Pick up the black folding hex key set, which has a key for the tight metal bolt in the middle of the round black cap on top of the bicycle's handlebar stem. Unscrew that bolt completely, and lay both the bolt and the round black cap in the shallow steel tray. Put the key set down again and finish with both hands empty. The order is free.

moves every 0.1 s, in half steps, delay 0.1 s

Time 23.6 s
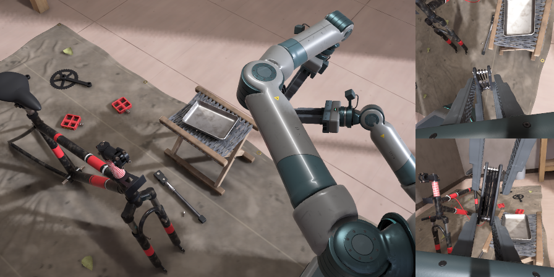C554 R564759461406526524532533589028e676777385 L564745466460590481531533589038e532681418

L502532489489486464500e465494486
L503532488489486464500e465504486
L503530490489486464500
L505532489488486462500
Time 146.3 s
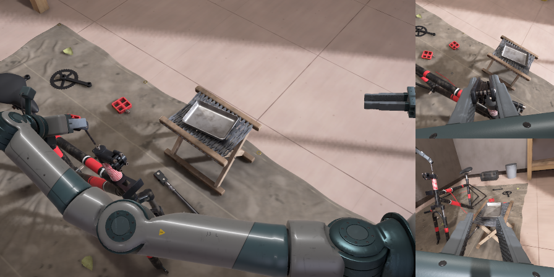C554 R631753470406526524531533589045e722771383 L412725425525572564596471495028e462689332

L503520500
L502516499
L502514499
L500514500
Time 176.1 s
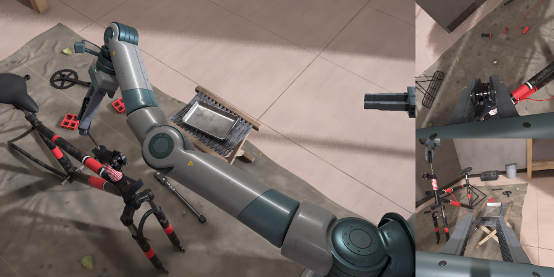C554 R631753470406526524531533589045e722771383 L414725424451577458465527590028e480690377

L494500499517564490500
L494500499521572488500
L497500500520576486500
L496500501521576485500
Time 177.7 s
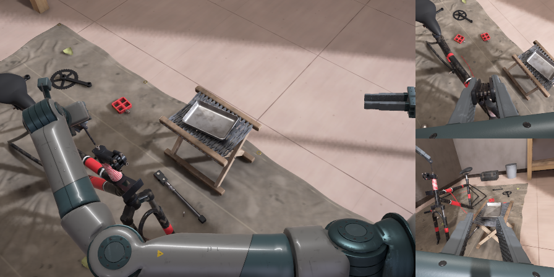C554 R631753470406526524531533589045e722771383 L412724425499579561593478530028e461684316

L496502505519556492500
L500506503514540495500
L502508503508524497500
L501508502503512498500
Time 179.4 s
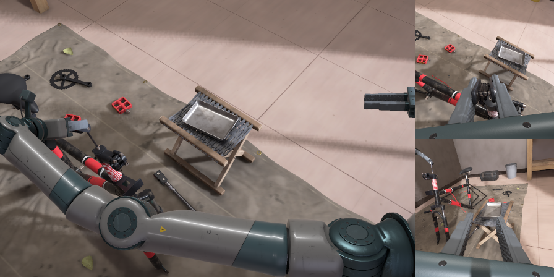C554 R631753470406526524531533589045e722771383 L413727425529570565595470490028e462691335

hold
hold
hold
L496506501496490501500e496486464
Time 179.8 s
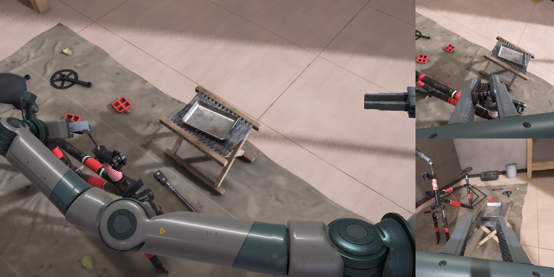C554 R631753470406526524531533589045e722771383 L413728425529570565595471490028e462691334

L494506499492476503500
L496504498486458508500
L498504497484446512500
L499504496480436514500
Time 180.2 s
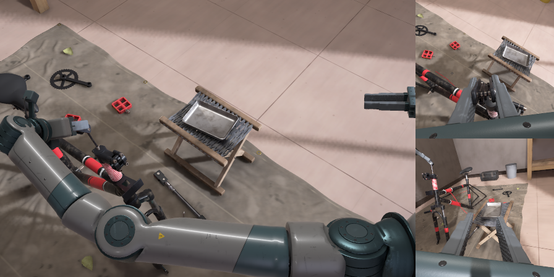C554 R631753470406526523531533589045e722771383 L413728425522573565596471500028e461689326

L499504496479432515500
L499506496478430514500
L500506497478428514500
L499506498477428512500
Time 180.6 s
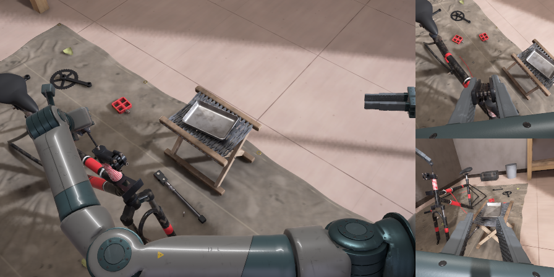C554 R631753470406526524531533589045e722771383 L413727424492580559591481538028e461683313

L499506498478428511500
L497506500478428511500
L497506500479426512500
L499506498478426514500
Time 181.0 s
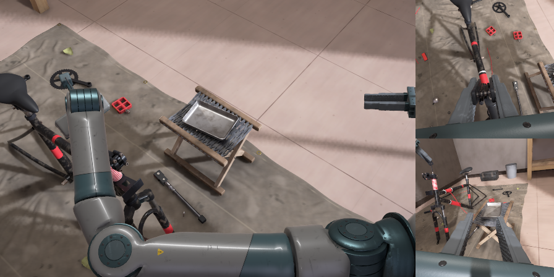C554 R631753470406526523531533589045e722771383 L414727424467585541570494571028e461685318

L499504498478426514500
L499504498479426512500
L499504498479424512500
L500504500479424512500
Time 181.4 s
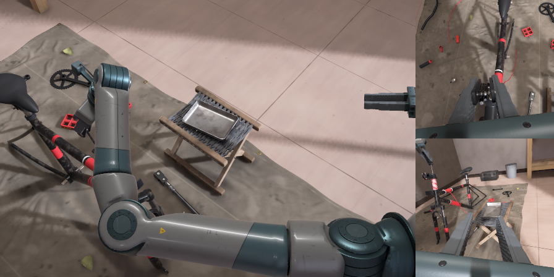C554 R631753470406526524531533589045e722771383 L414727424449585513536507593028e462692335

L502504499478424514500e543506639
L503504500479426512500
L504504502479428512500
L504504502483436510500
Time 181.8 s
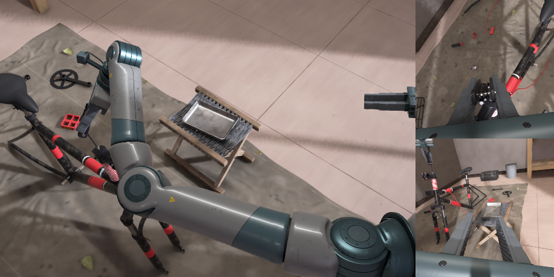C554 R631753470406526524531533589045e722771383 L414727424444581481495520598028e469695357

L504504502486448508500e556474605
L504502502492466506500
L501500502
L497494502
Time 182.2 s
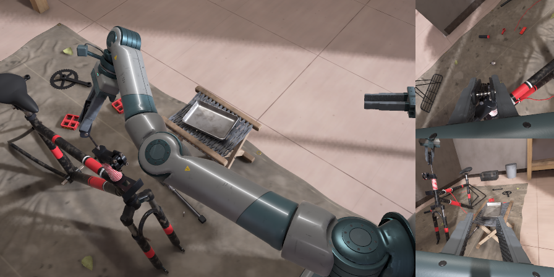C554 R631753470406526524531533589045e722771383 L414727424450576457465527590028e478692375

L493486505500500500500
L492486506503514498500
L492492503507532495500
L491498501514550492500
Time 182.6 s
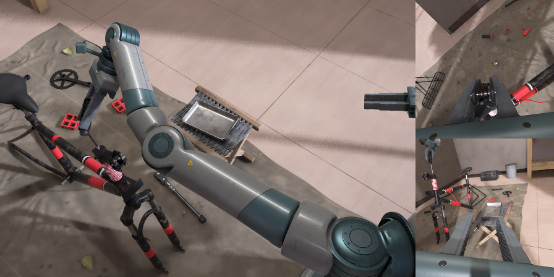C554 R631753470406526524531533589045e722771383 L414725424450575457464527589028e479690377

L493500497517562490500
L494498499521570488500
L497498500521574488500e444490353
L496498501522574486500
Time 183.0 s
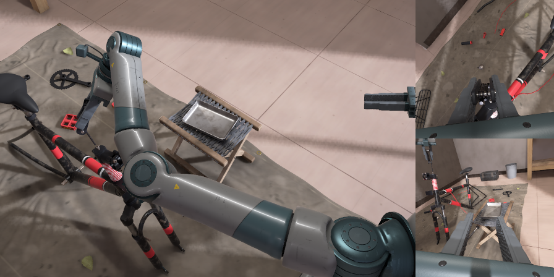C554 R631753470406526523531533589045e722771383 L413724424444580480493520598028e470693359

L497500502522574486500
L497500502521574485500
L495500503522576486500
L495500503522576486500
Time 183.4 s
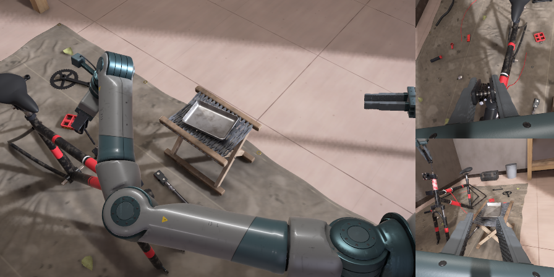C554 R631753470406526523531533589045e722771383 L412723424448584512534508594028e463690337

L495502503524576485500
L497502502524574485500
L495502503525574487500
L495502503525574487500
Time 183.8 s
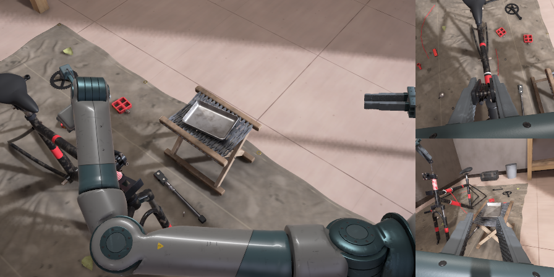C554 R631753470406526523531533589045e722771383 L412724425465585540569494572028e461686320

L492502503525574487500
L492500503527574486500
L491500504525572487500
L493500505523564488500
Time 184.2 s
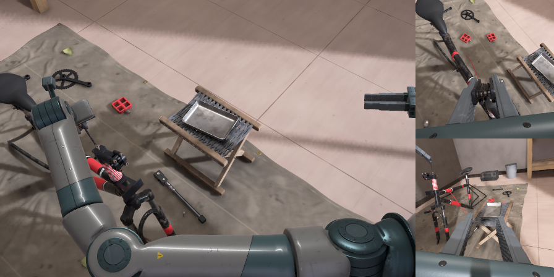C554 R631753470406526524531533589045e722771383 L412724425493580559591481537028e461684314

L496502505519554492500
L500506503514538495500
L500508503508524497500
L501508502504512499500
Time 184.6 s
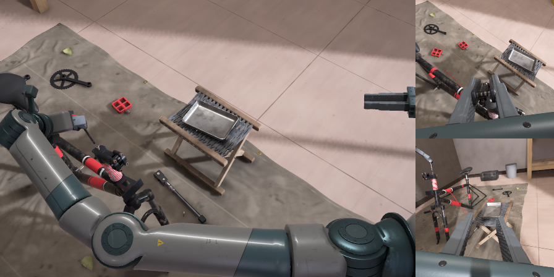C554 R631753470406526524531533589045e722771383 L411723425518572567596472504028e461688325

hold
L498504501
hold
hold
